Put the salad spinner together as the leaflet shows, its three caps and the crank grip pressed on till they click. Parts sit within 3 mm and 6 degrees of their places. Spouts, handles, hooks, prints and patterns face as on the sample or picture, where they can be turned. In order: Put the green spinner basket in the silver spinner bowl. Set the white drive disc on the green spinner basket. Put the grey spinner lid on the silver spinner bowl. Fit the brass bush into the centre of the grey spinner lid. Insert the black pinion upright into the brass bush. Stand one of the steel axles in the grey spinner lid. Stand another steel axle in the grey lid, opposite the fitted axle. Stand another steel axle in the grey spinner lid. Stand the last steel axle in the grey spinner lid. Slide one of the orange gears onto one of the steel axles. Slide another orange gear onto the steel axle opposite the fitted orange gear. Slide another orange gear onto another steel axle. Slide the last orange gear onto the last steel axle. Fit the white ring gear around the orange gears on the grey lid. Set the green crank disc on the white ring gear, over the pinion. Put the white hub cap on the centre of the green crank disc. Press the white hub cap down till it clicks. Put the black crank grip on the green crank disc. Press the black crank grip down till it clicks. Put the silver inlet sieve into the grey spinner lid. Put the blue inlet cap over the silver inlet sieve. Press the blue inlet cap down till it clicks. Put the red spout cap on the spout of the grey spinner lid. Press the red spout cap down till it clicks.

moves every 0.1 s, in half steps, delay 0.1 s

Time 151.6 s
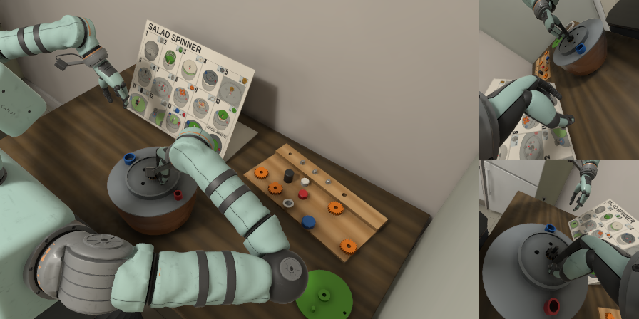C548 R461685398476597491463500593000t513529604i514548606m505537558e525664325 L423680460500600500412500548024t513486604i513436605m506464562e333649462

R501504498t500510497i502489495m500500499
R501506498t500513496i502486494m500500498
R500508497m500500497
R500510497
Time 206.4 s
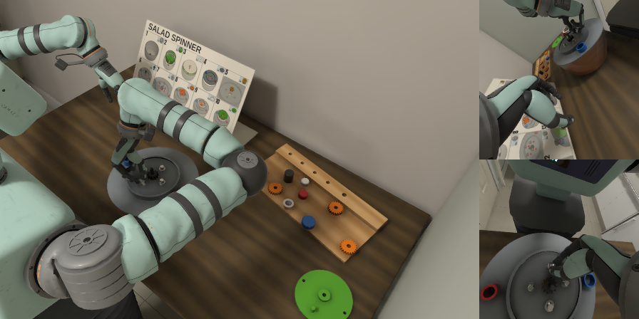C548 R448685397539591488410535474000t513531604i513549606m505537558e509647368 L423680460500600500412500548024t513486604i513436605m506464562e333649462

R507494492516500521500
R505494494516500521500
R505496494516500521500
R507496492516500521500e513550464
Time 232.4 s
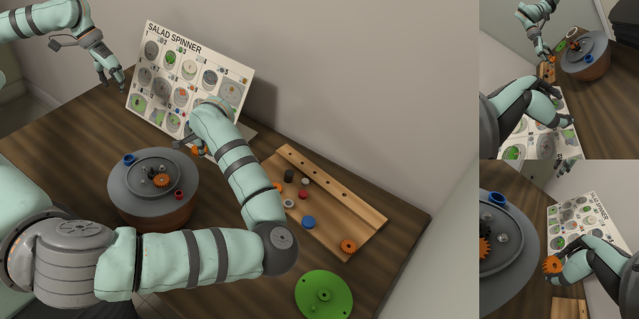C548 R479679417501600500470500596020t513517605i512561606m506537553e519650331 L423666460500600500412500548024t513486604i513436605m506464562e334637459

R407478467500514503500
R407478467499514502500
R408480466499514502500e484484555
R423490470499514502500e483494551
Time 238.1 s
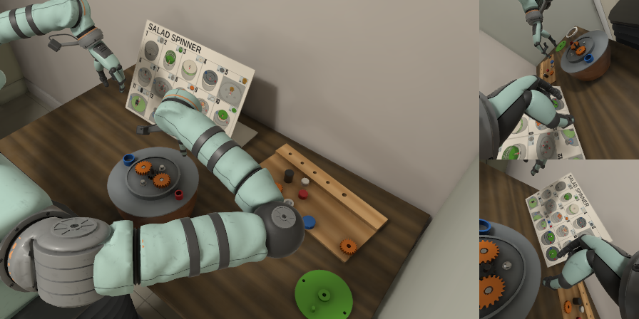C548 R475671414500600500507500600030t512509605i512569606m506536562e521640334 L423666460500600500412500548024t513486604i513436605m506464562e334637459

R602496474500518500500
R601496471500516500500
R600496470500516497500
R599498471500518497500
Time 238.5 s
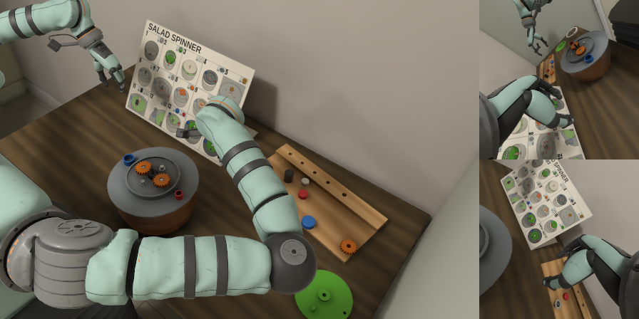C548 R498671409499600500520500598030t512509605i512569606m506536562e523639319 L423666460500600500412500548024t513486604i513436605m506464562e334637459

R599498471500518500500
R600498470500518500500
R600496470500516497500
R600496470500516497500
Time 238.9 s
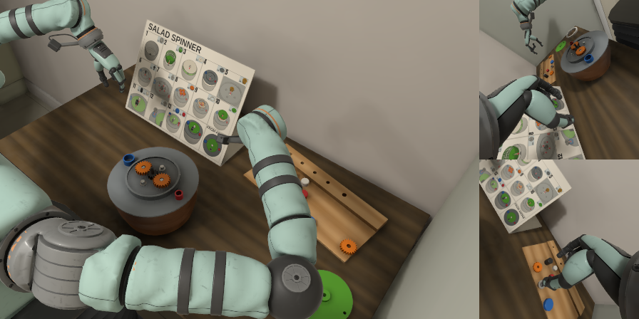C548 R520671403499600500533500594030t512509605i512569606m506536562e523636307 L423666460500600500412500548024t513486604i513436605m506464562e334637459

R599498471500518500500
R599502471500518500500
R598506468500518497500
R592516463500518497500
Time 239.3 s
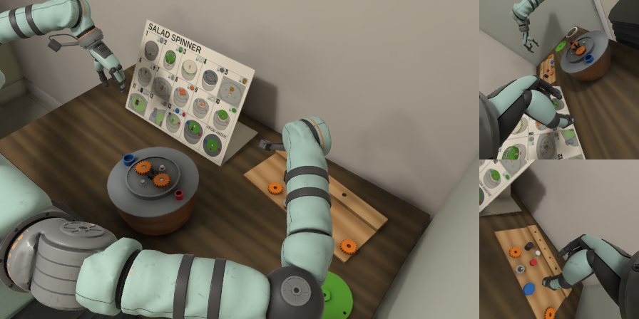C548 R543671396499600500545500589031t512509605i512569606m506536562e523635302 L423666460500600500412500548024t513486604i513436605m506464562e334637459

R585530459501520498500
R573548455501520498500
R562564453498520499500
R546576453498520499500
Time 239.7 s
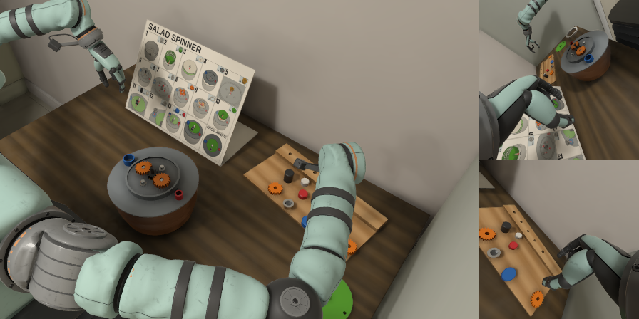C548 R564680386500600500559500581031t512509605i512569606m506536562e522637299 L423666460500600500412500548024t513486604i513436605m506464562e334636459

R533582452500518497500
R526584454501516498500
R523584454500516500500
R516574466498514499500
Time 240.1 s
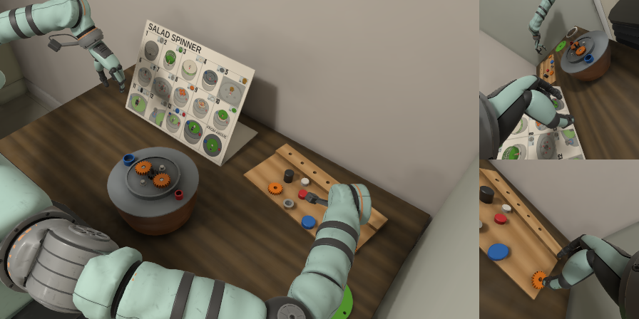C548 R572699376500600500570500572031t512509605i512569606m506536562e521644295 L423666460500600500412500548024t513486604i513436605m506464562e334636459

R508560481500512497500
R502532491
R500506497500502500500
R497496500
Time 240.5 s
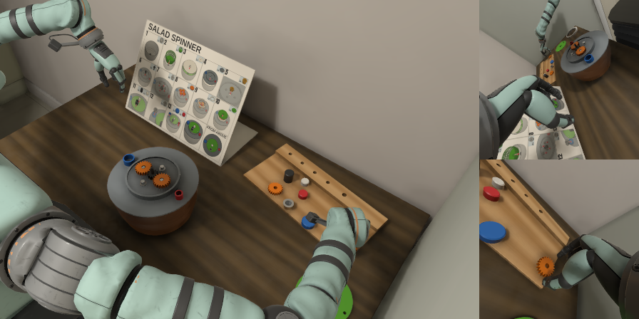C548 R575711372500600500574500567031t512509605i512569606m506536562e519649295 L423666460500600500412500548024t513486604i513436605m506464562e334637459

hold
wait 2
R497494500
hold
hold
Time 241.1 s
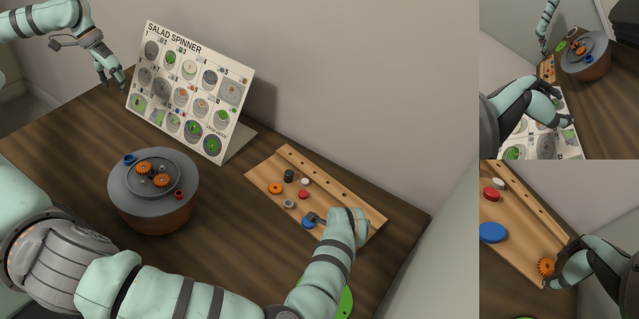C548 R575710372500600500575500567031t512509605i512569606m506536562e519649295 L423666460500600500412500548024t513486604i513436605m506464562e334636459

R497496500
hold
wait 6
R505514504
R509530508
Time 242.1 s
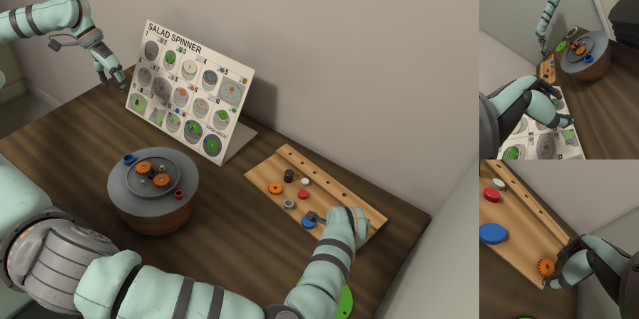C548 R574710372500600500574500567031t512509605i512569606m506536562e519649295 L423666460500600500412500548024t513486604i513436605m506464562e334636459

R505532507
R500524500
R498512499
hold
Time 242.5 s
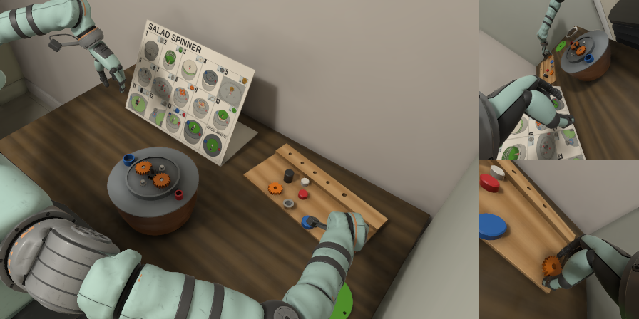C548 R576717374500600500574500567031t512509605i512569606m506536562e519654298 L423666460500600500412500548024t513486604i513436605m506464562e334637459

hold
Rt500503500i500498500
Rt500505500i500496500
Rt500505500i500495500
Rt500505500i500494500
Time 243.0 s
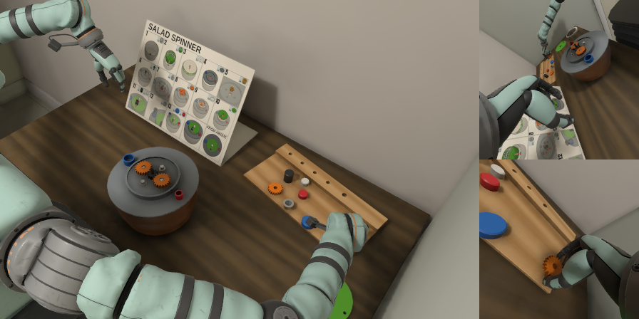C548 R576718374500600500574500567029t512510605i512568606m506536562e519654298 L423666460500600500412500548024t513486604i513436605m506464562e334636459

Rt500504500i500494500
Rt500504500i500493500
Rt500501499i501496499
Rt500506499i501492498m500500499
